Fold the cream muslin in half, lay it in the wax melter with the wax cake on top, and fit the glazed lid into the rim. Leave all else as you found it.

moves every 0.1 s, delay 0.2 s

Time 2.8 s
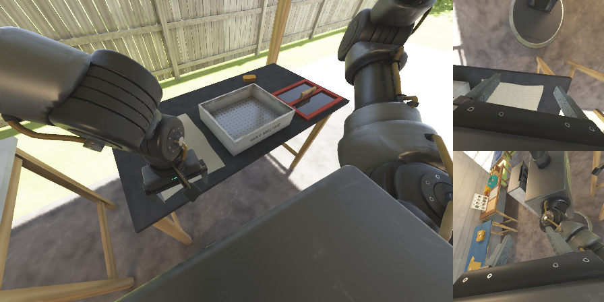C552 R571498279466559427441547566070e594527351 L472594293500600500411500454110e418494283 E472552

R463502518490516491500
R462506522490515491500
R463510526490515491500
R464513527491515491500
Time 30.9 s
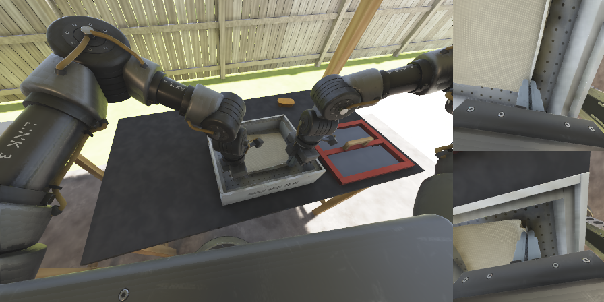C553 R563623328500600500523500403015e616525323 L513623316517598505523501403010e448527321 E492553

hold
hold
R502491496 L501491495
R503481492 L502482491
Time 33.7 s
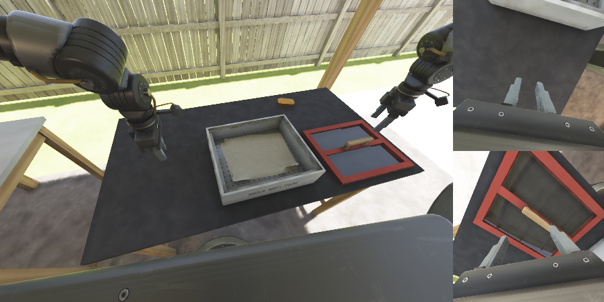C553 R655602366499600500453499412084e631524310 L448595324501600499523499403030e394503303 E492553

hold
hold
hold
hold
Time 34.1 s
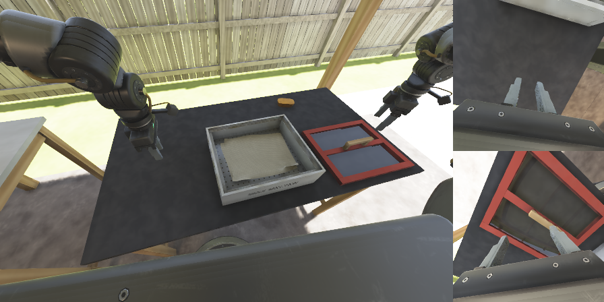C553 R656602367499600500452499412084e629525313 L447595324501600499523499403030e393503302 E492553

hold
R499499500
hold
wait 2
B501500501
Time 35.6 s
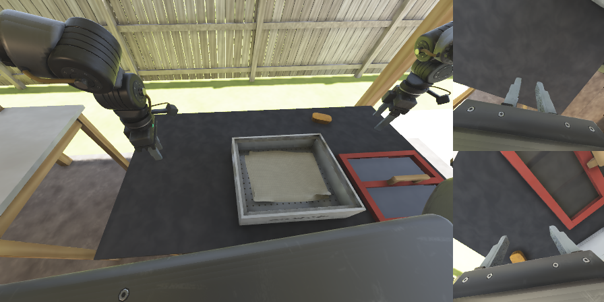C553 R656602368499600499452499412084e626525317 L446595323500600500523500403030e391503301 E492553

R501500498 B518501531
L501499498
R504499495 L503498497
hold
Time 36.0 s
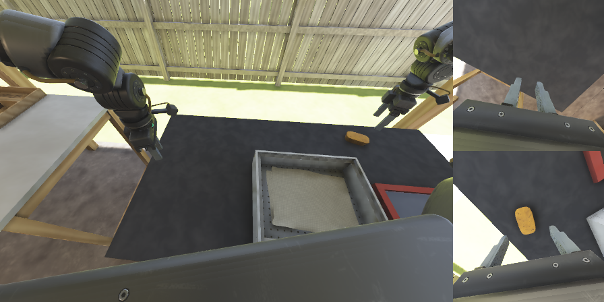C553 R656602367500600499452499412084e629525312 L446595323500600500523499403030e394502301 E492553

hold
hold
hold
hold
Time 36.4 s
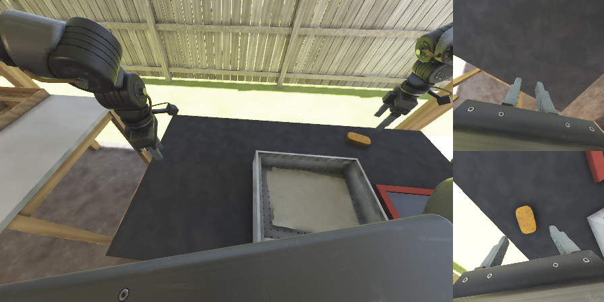C552 R656602367499600500452499412084e628525313 L446595324500600500523500403030e393503303 E492553

hold
hold
hold
R500510501
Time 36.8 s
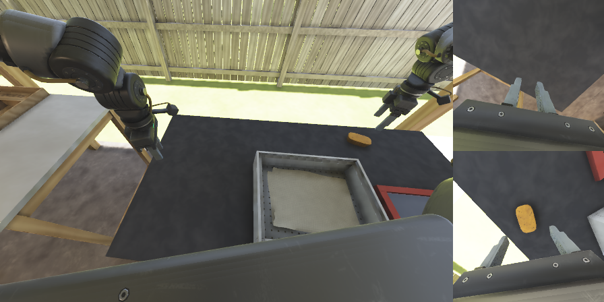C553 R656602367499600500452499412084e629525313 L447595324500600500523500403030e393503302 E492553

R501522501
R502536501500499500500
R503544502
R503548502500498500500
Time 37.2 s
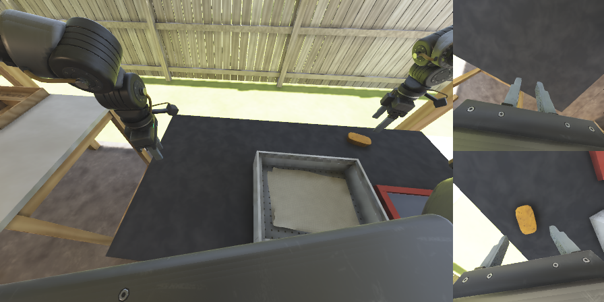C553 R656606368500600500452499412084e630527313 L447595324500600500523500403030e394503302 E492553

R502546502e500533506
R501538502501499499500e500531504
R501527501e499521501
R501514500
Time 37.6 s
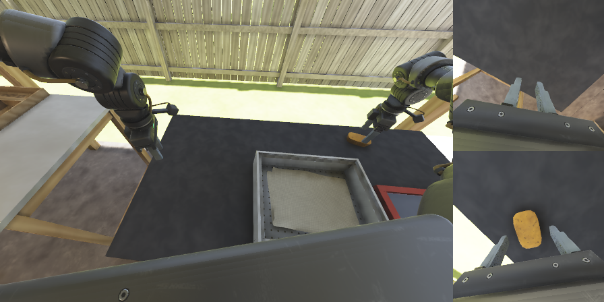C553 R657624368499600499454499411084e629538315 L447595324500600500523500403030e393502302 E492553

hold
hold
R500499500500500500460
R500499500500500500460
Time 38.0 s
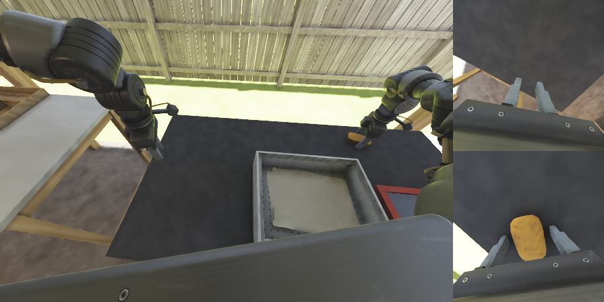C553 R657632368500600500454500411084e629545316 L447595324500600500523500403030e393503302 E492553

R500500500500500500460
R500499500500500500460
R500499500500500500460
R500499500500500500460
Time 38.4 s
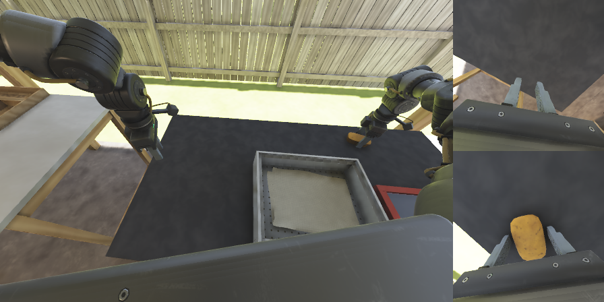C553 R658632369500600500454500411068e629544316 L447595324500600500523500403030e393503302 E492553

R500500500500500500490
R500500500500500500490
R500499500500500500490
hold
hold
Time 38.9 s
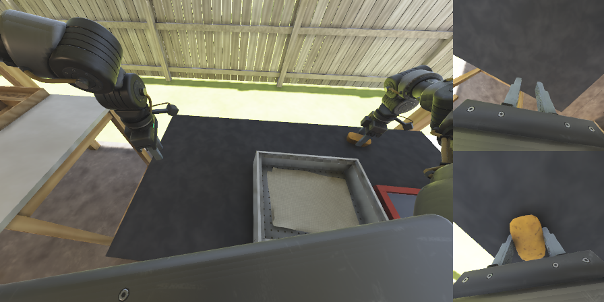C553 R658632369500600500454500411054e629545316 L447595324500600500523500403030e393503302 E492553

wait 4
R500499499
hold
hold
hold
R500486500
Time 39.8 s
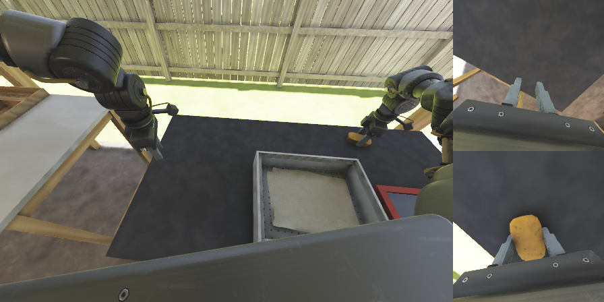C553 R658632368500600500454500411054e629544316 L447595324500600500523500403030e393503302 E492553

R500472500
R499456500
R498448498
R490446497500498500500
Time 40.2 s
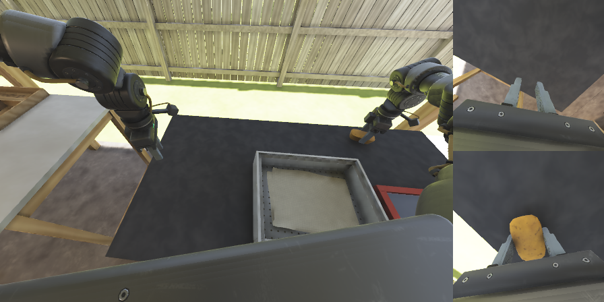C553 R658625368500600500454500411054e629541315 L447595324500600500523500403030e393503302 E492553

R480453495500497500500
R464470492499496500500
R451486489499494500500e516485477
R444497488500493500500e513488481
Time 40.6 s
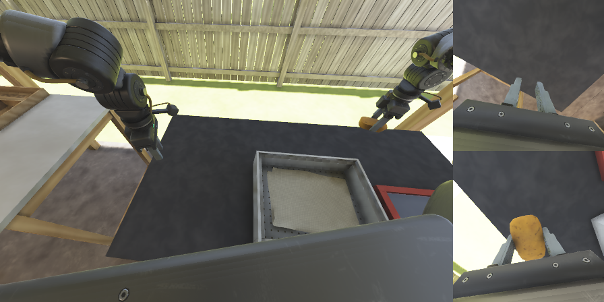C553 R650604367500600500457500410054e633527309 L447595324500600500523500403030e393503302 E492553

R442500487500493501500e508491487
R441500487500493501500e503495495
R443500487500493501500e500496499
R442500487499493501500e494490503
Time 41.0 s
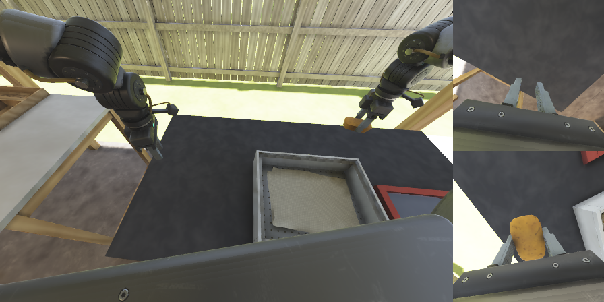C553 R631603363501600500465501406054e636524304 L447595324500600500523500403030e393502302 E492553

R442501487499493501500e490488507
R441500487499493501500e487490511
R441500487500493501500e485493514
R442501487500493501500e482494517
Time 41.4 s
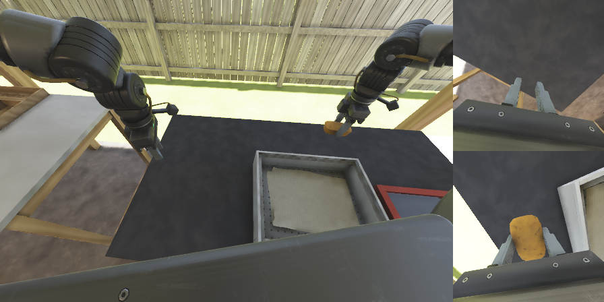C553 R608603358501600500474501403054e635521305 L447595324500600500523500403030e393503302 E492553

R442501487499493501500e478492519
R442501487499493501500
R441500487499493501500
R440500487500493501500
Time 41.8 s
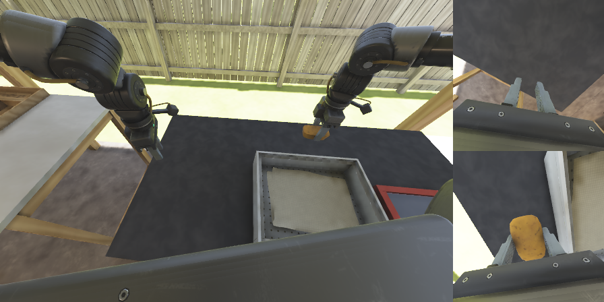C553 R585603353501600500484501401054e627517311 L447595324500600500523500403030e393503302 E492553

R442500488500493501500
R442501487499492501500e459492523
R443500488499493501500
R443500487500493500500
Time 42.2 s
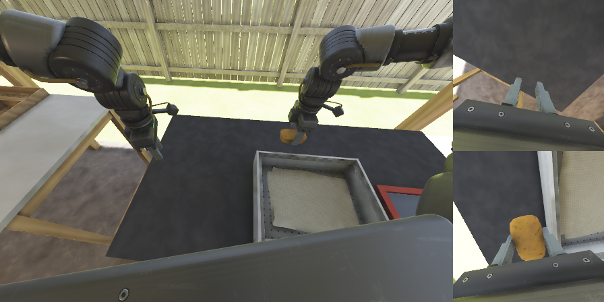C553 R559604347500600500495500400054e611514323 L447595324500600500523500403030e393503302 E492553

R445500488500493500500
R455500490500494500500
R468500492500496501500
R484500496
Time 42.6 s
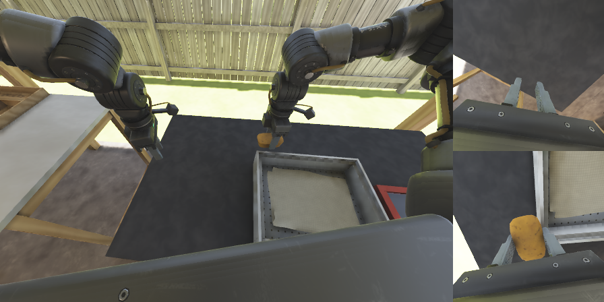C553 R539604343501600500503500400054e597513329 L447595324500600500523500403030e393502302 E492553

hold
R499499500
hold
hold
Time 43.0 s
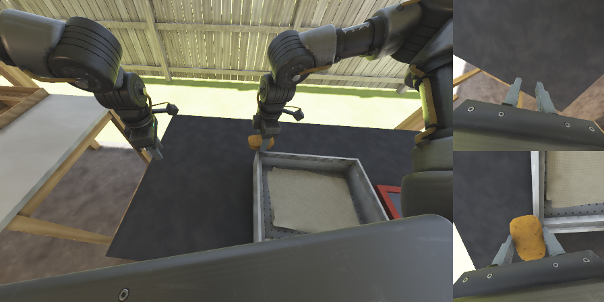C553 R533604342500600500506500400054e589513331 L447595324500600500523500403030e393502302 E492553

B498500496
B490500484
B480501467
R504499497 L504498498 B470501454
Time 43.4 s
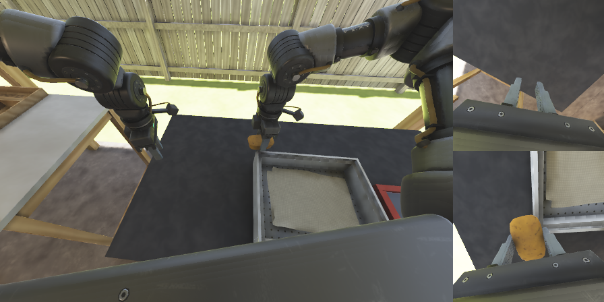C553 R533604342500600500506500400054e589513332 L447595324500600500523500403030e393502301 E492553

R505498496 B463501446
B459502440
B459502436
B461501440
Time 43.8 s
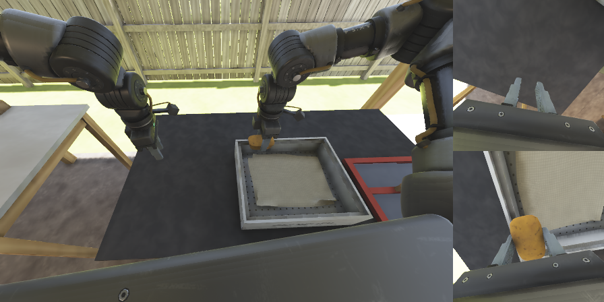C553 R533604342500600500506500400054e589513332 L447595324500600500523500403030e393502302 E492553

B468501451
B477500463
L498501501 B487500479
R497500502
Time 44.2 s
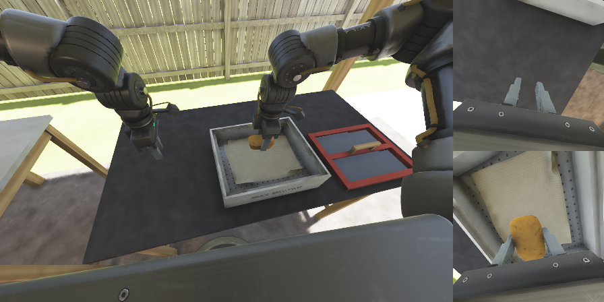C552 R533604342499600501506501400054e589513332 L447594324500600500523500403030e393503303 E492553

L496502502
R498500502 L498501501
R500500500
hold
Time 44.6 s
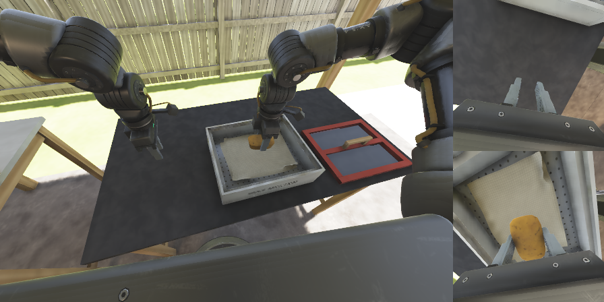C553 R533604342500600500506500400054e590513331 L447595324500600500523500403030e394502302 E492553

hold
hold
hold
hold
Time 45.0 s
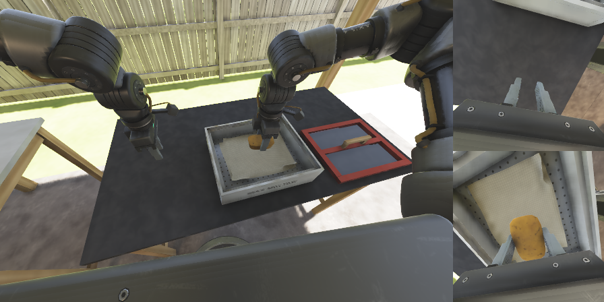C553 R533604342500600500506500400054e589513332 L447595324500600500523500403030e393502302 E492553

hold
R500509500
R499520501
R498532503
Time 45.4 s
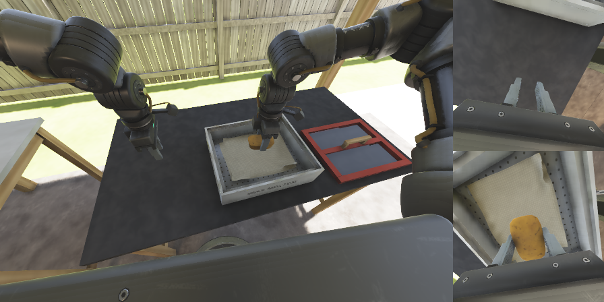C553 R533605342500600500506500400054e589513332 L447595324500600500523500403030e393503302 E492553

R498536503
R499531502
R500522501
R500514500
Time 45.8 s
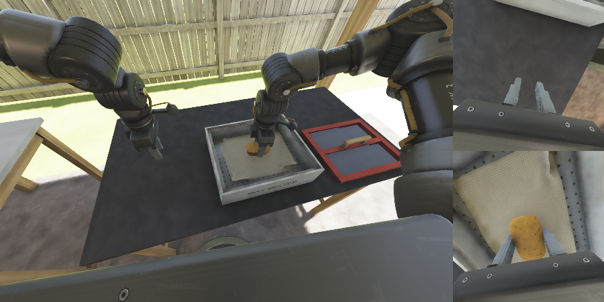C553 R532617343500600500506500400054e588521335 L447595324500600500523500403030e393502302 E492553

R500510500500499500522
R500505500
R500502500500500500500
hold
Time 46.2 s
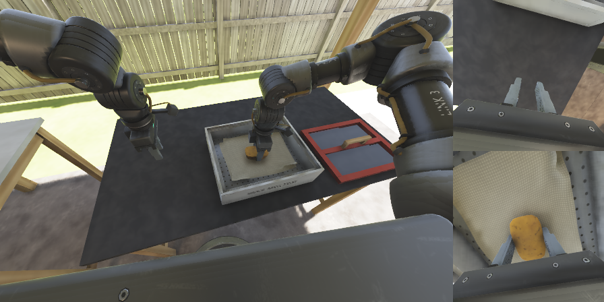C553 R532622343500600500507500400054e587526336 L447595324500600500523500403030e393502302 E492553

hold
hold
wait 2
R500487500e500487497
R501472500
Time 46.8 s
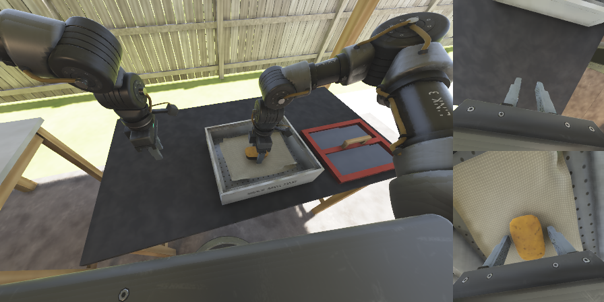C553 R532623343500600500506500400076e587527336 L447595324500600500523500403030e393502302 E492553

R503456500
R508449500500500500474
R524456503500499500500
R541471506500498500500
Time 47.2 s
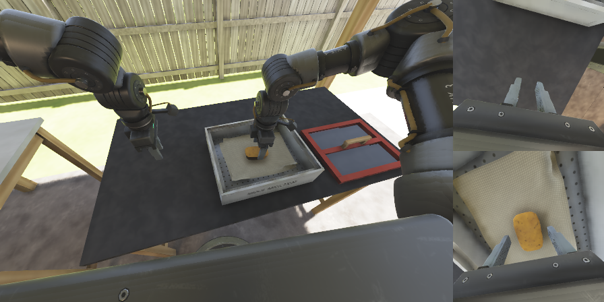C553 R533613343500600500506500400076e588519334 L447595324500600500523500403030e393503302 E492553

R554487508499497500500e544491478
R558495509e542489475
R558499509500498499500e540493475
R558499508500497499500e540501475
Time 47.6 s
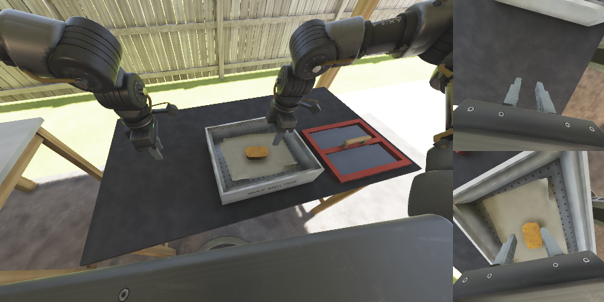C553 R547600345499600500509500400050e602511326 L447595324500600500523500403030e393503302 E492553

R558500508500497499500e540506475
R559500509500497500500e537508475
R559500509e532508476
R559500509500498499500
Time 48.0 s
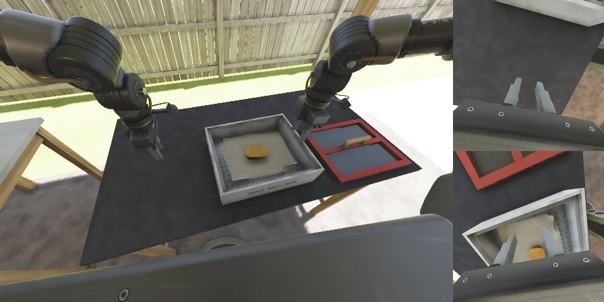C553 R571599349500600500512500401050e619511316 L447595324500600500523500403030e394503302 E492553

R558500508500497499500
R558500508500497499500
R559500509501497499500
R560500510501498499500e515505484
